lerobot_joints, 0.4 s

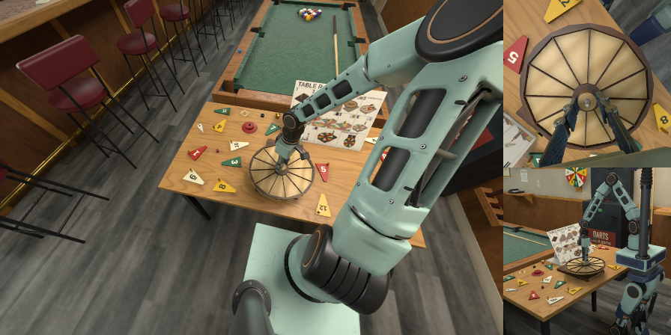R joints 16 38 38 124 -44 32 -8, 406 111 108, -1 0 -100, -89 45 1, 39. Torso joints 429. Base. Camera -13 151 750, 50 12 -86, 24 -97 0
{"j1.pos": 16.0, "j2.pos": 38.0, "j3.pos": 37.7, "j4.pos": 124.1, "j5.pos": -43.9, "j6.pos": 32.3, "j7.pos": -8.4, "grip.pos": 28, "t1.pos": 429.1, "forward.pos": 0.0, "left.pos": 0.0, "turn_left.pos": 0.0}

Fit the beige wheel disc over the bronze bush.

{"j1.pos": 13.3, "j2.pos": 40.3, "j3.pos": 34.3, "j4.pos": 123.9, "j5.pos": -46.8, "j6.pos": 29.5, "j7.pos": -6.0, "grip.pos": 19, "t1.pos": 429.3, "forward.pos": -0.1, "left.pos": -0.1, "turn_left.pos": 0.0}
